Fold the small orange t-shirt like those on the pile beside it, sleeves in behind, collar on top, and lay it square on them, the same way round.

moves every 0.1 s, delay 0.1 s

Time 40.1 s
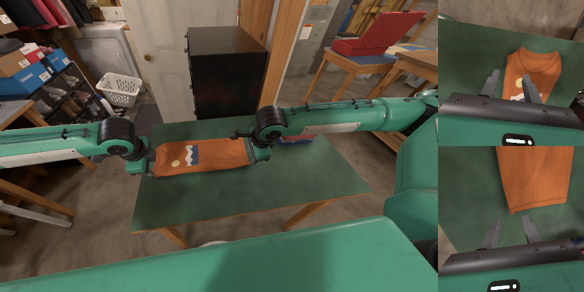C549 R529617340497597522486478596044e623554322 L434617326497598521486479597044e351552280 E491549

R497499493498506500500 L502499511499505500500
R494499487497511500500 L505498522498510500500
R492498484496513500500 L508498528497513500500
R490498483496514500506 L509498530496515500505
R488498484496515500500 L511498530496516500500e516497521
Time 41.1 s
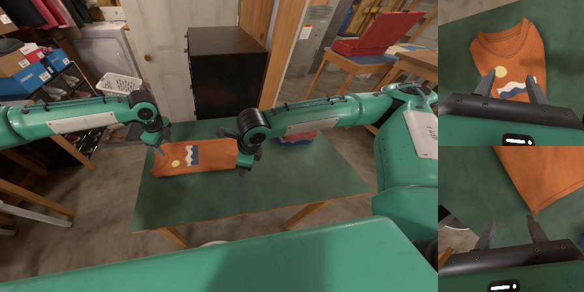C549 R518616327503600509530490595059e611555331 L443617351503600509530491595059e363551295 E491549

R478502492495518502500 L519501524496518502500e530501526
R476502493495519502500 L519501523496518503500
R475502496496519502500e477505511 L520502522497519502500
R475502499498519502500e477503510 L521503520498519502500
R475504501499519501500e477503510 L521504517500519501500
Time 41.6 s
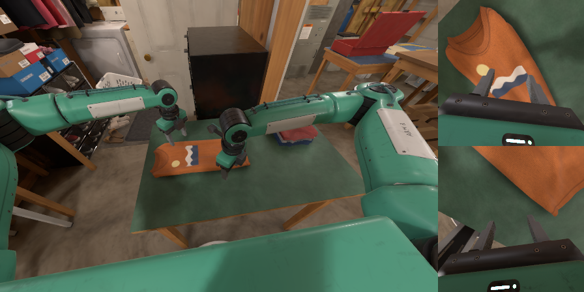C549 R506618324501600501560499580062e599558337 L453619364501600500560499580062e377552308 E491549

R476506502500518500503 L521505515500519500500
R476506506500518500500 L520505514501518500500
R476507508500518500500 L519506512501518500500
R478507509500518500500 L518507509501518500500
R479507510500517500500 L518508507500517500500
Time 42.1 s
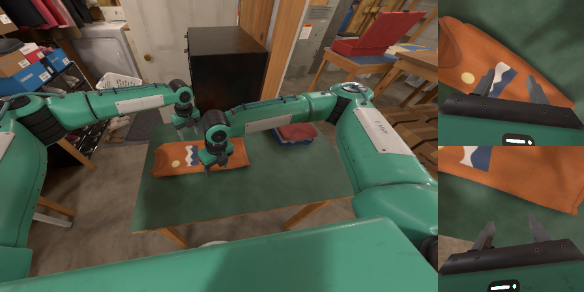C549 R493621327500600500583500556065e586559341 L463622372500600500583500555062e390554315 E491549

R480507512501517500500 L517508506500516500500
R482508513501516500500 L515507505501516500500
R483508513500515501500 L513507503501516500500
R484508513500515501500 L512507501500515500500e512503505
R486507514500514500500 L511507500500514500500
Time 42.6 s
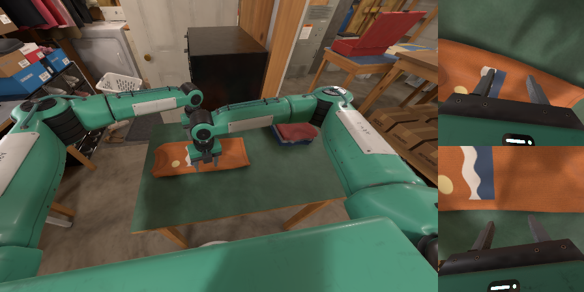C549 R484626334500600500596500529065e577563343 L471626375500600500596500528062e398558319 E491549

R489506512500512500500 L509506500500512500500
R493504508501508500500 L505504500500508500500
hold
L500499499
hold
